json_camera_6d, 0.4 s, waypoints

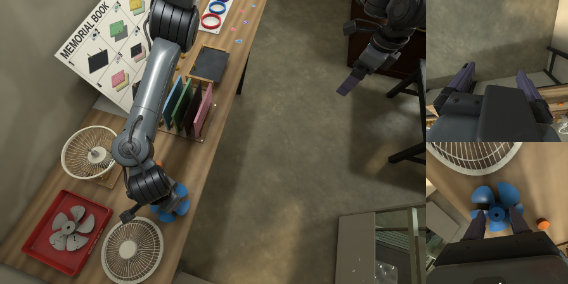R -133 172 619, -1 41 91, -79 -56 24, 52. L 401 -181 602, -1 41 91, -65 69 -32, 94. Base. Camera 1490, 1 -41 -91
{"right": {"position": [-0.133, 0.172, 0.619], "rotation": [-0.613, 0.719, -0.328, -0.790, -0.564, 0.240], "gripper": 0.052}, "left": {"position": [0.401, -0.181, 0.602], "rotation": [0.758, 0.600, -0.257, -0.652, 0.689, -0.316], "gripper": 0.094}, "base": [0.000, 0.000, 0.000]}

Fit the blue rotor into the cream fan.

{"right": {"position": [-0.133, 0.172, 0.621], "rotation": [-0.612, 0.718, -0.331, -0.791, -0.563, 0.239], "gripper": 0.012}, "left": {"position": [0.401, -0.181, 0.602], "rotation": [0.758, 0.600, -0.257, -0.652, 0.689, -0.316], "gripper": 0.094}, "base": [0.000, 0.000, 0.000]}
